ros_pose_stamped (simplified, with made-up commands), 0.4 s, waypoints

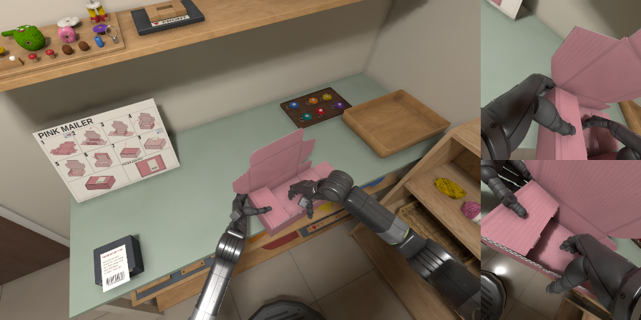R 473 -149 853, -20 4 -98, 95 24 -19, 88, tips 15 -5 124, 21 95 125, 4 100 125, -12 100 121, -28 100 105. L 524 -4 890, 30 -90 -32, -89 -38 23, 95, tips 14 8 123, 21 -101 126, 4 -104 125, -13 -105 122, -28 -103 103. Base. Camera 169 130 1640, 58 -13 -80, -28 -96 -4
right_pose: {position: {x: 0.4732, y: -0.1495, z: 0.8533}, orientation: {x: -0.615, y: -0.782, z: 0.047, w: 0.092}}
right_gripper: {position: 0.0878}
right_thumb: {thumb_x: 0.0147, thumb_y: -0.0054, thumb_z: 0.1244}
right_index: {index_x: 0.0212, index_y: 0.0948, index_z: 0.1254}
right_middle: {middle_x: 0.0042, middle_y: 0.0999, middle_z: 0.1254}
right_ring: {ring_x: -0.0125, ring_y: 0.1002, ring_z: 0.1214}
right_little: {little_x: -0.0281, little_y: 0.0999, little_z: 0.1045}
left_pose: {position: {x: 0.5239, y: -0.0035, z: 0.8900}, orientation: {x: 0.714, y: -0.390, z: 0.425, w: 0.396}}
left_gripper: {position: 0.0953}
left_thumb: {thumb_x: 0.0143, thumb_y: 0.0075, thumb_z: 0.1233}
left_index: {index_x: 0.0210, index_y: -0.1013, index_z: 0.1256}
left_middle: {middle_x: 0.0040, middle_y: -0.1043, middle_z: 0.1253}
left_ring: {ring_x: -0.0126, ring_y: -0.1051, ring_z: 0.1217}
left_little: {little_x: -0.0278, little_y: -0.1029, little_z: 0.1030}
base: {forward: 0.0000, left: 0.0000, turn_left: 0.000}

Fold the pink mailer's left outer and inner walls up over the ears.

right_pose: {position: {x: 0.4724, y: -0.1493, z: 0.9062}, orientation: {x: -0.578, y: -0.812, z: 0.012, w: 0.082}}
right_gripper: {position: 0.0721}
right_thumb: {thumb_x: 0.0149, thumb_y: 0.0020, thumb_z: 0.1257}
right_index: {index_x: 0.0212, index_y: 0.0821, index_z: 0.1254}
right_middle: {middle_x: 0.0043, middle_y: 0.0866, middle_z: 0.1254}
right_ring: {ring_x: -0.0125, ring_y: 0.0872, ring_z: 0.1214}
right_little: {little_x: -0.0275, little_y: 0.0878, little_z: 0.1090}
left_pose: {position: {x: 0.5249, y: -0.0044, z: 0.8853}, orientation: {x: 0.713, y: -0.398, z: 0.423, w: 0.391}}
left_gripper: {position: 0.0819}
left_thumb: {thumb_x: 0.0061, thumb_y: 0.0046, thumb_z: 0.1225}
left_index: {index_x: 0.0214, index_y: -0.1038, index_z: 0.1247}
left_middle: {middle_x: 0.0041, middle_y: -0.1040, middle_z: 0.1255}
left_ring: {ring_x: -0.0125, ring_y: -0.1042, ring_z: 0.1218}
left_little: {little_x: -0.0277, little_y: -0.1025, little_z: 0.1033}
